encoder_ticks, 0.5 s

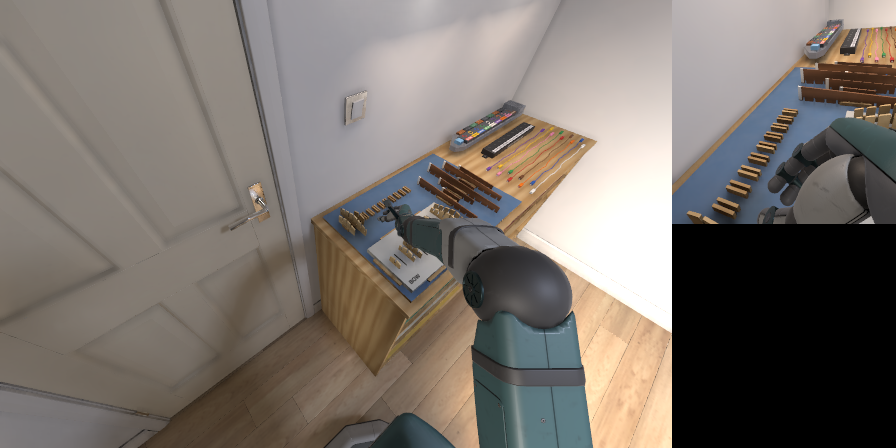R joints -52 48 87 -7 65, 487 602 921, -14 71 -69, 99 8 -11, 14, tips 15 32 124, 21 62 125, 4 61 126. Torso joints 613. Base. Head 52 49. Camera -11 235 1562, 41 52 -75, 78 -62 0
1459,2598,3039,1965,2791,14,15,32,124,21,62,125,4,61,126,613,0,0,2048,2634,2601

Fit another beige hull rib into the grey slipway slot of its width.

1419,2676,2937,1984,2811,14,15,32,124,21,62,125,4,61,125,613,0,0,2048,2634,2601
